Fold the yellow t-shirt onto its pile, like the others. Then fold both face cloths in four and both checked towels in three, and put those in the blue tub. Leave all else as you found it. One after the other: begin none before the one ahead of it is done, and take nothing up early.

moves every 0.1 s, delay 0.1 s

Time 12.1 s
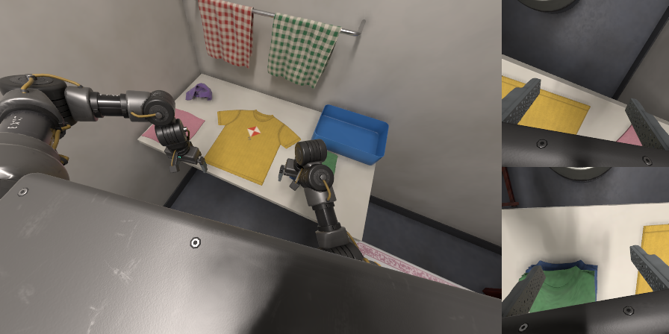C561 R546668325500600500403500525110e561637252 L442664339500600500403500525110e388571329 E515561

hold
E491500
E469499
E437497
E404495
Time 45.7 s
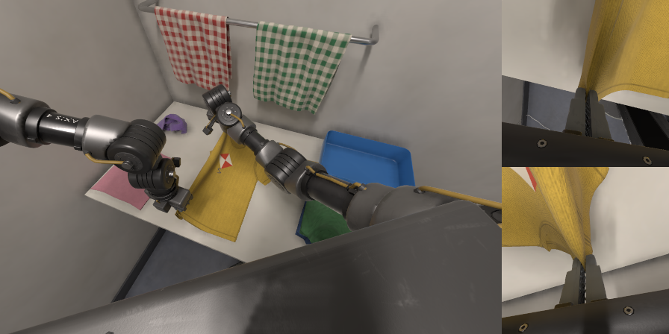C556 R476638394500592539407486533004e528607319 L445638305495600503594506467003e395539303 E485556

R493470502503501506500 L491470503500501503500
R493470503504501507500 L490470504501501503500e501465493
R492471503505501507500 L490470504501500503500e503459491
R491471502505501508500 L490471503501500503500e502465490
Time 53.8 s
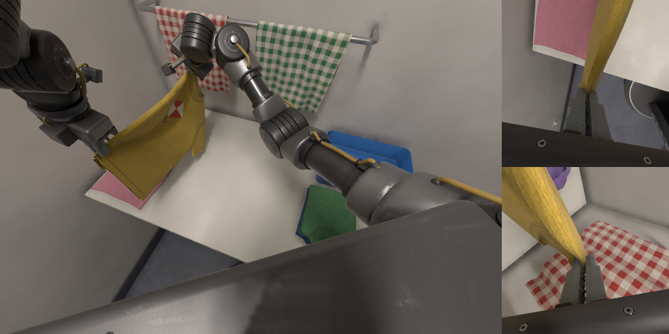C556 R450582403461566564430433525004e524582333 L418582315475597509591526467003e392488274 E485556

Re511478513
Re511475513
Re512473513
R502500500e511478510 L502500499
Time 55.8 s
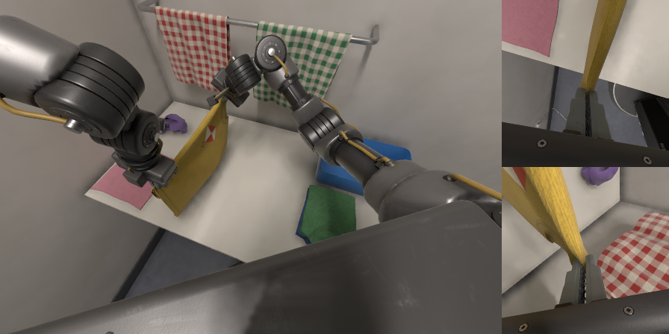C556 R477606395461572557426438527004e552590338 L444607305480598507592522466003e411501296 E485556

R516520494498499499500e519509498 L516519494499500498500
R516520494498499499500e522506499 L516520494
R516519495498499499500e523503499 L515520494500500499500
R516519495498499499500e524502499 L516519494500500499500
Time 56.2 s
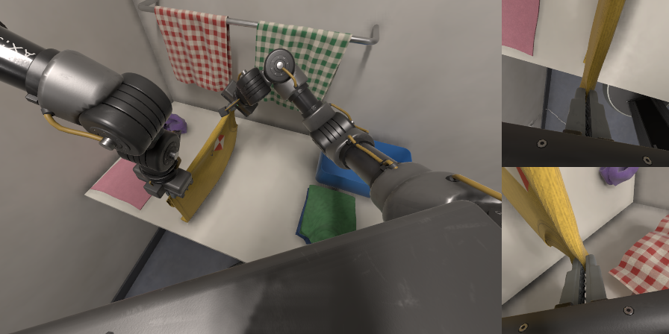C556 R484615393461574555425440528004e561593337 L451616303482598506592519466003e418508302 E485556

R517520493498499499500e523504498 L517519494
R517520493498499499500e519507496 L516519493500500499500
R516519494498499498500 L516518493499500498500
R516518494498499498500 L516518494
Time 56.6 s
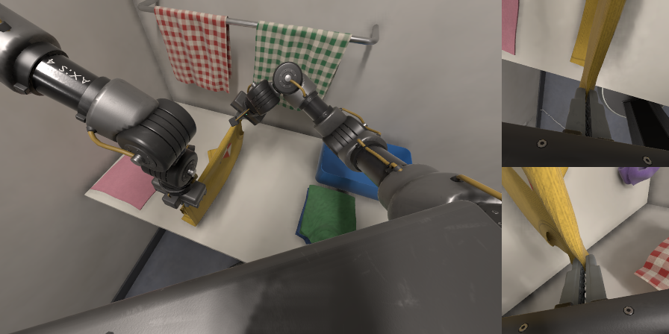C556 R491623390462577552423443529004e570595336 L458624300484598506592517466003e425515307 E485556

R516519493498499498500 L516519493500500499500
R517519494498499498500 L516519493500500498500
R516519494498499498500 L516518494
R516519494498499498500 L516519494499500498500
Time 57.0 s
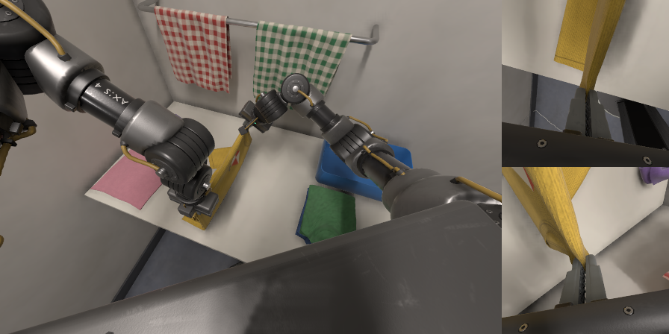C556 R498632388464579549421446529004e576600333 L465632298486599505593515466003e432524310 E485556

R516520494498499498500 L516519494
R516520494498499498500 L516519494
R516519493498500498500 L516519493500500499500
R516519493497499498500 L516519494500500498500e507527505
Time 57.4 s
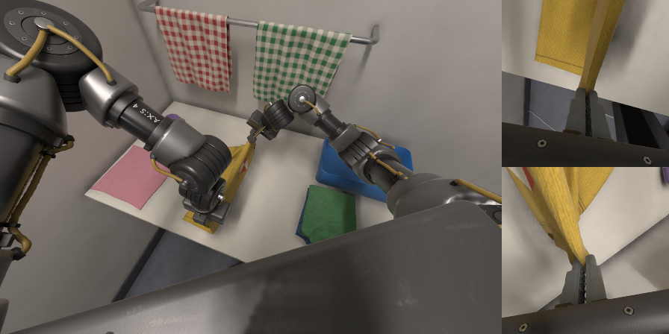C556 R505640385466582547419449530004e582603329 L472641295487599504593513466003e439533312 E485556

R516519494 L516519493499500498500e506531504
R516520494498499498500 L516519494499500498500
R516520493498499498500 L516519494
R516518494498500498500e507504494 L517518494500500498500e508529500
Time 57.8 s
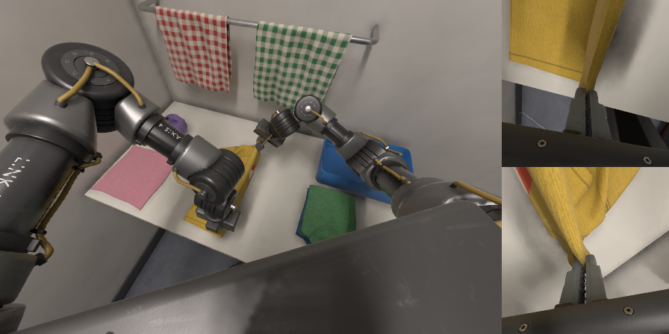C556 R513649382467584543418452530004e588606325 L480649293490599503593511466003e443545313 E485556

R517518493498500498500e513504492 L517518493e505533500
R517518493498499498500 L516519493500500498500
R517517493498499498500 L517518493
R518517494498499498500 L518517494500500498500
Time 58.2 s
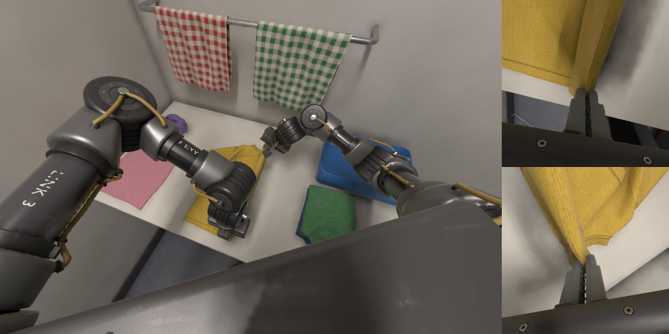C556 R520657380470586540416456531004e594608321 L487657290492600503594508466003e448557313 E485556

R518516494498499498500 L518517493499500498500
R517516493498500497500e507506490 L517516493499500498500e506526496
R515513494498500497500e505506491 L515514494499500498500e502527495
R513511494499500497500e506503494 L513512495499500498500
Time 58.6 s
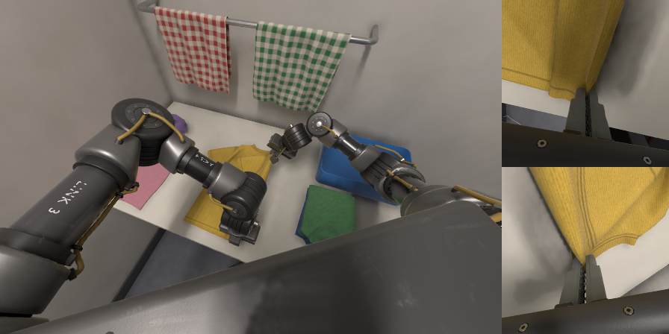C556 R527664377473589537414460532004e598611317 L494664287495600501594505466003e451567311 E485556

R511508496499500497500 L511509496500500498500
R507506497 L507506497
R504502499 L503503498500500499500
R501500500
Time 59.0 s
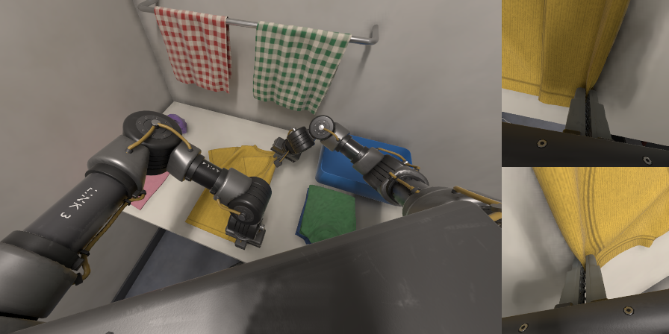C556 R530666376475590537413462532004e599611316 L498667286496600501594504466003e453570310 E485556

hold
hold
R500500500
hold
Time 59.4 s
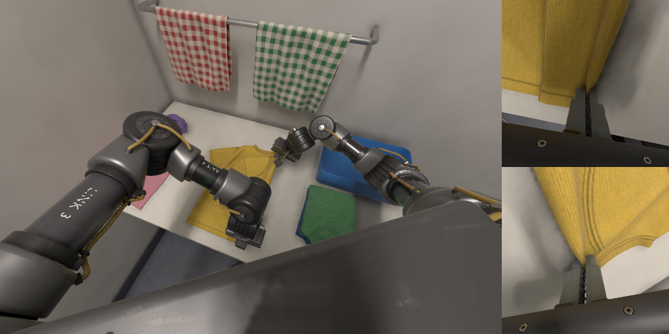C556 R531666376475590537413463532004e599611316 L498667286497600501594503466003e453570310 E485556

R500500500500500500527 L500500500500500500528
R501499500 L500499500
R503498499 L501499500
R503498498 L501498499
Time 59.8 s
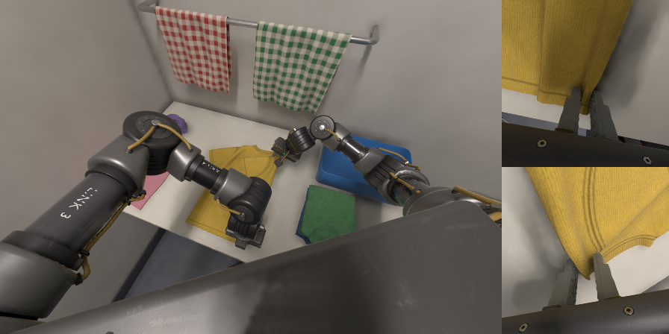C556 R531666376475590537413463532031e600610316 L498667286497600501594503466028e453570310 E485556

R503498498 L502498499
R503498499 L502498499
R503498499 L501498499
R502499499
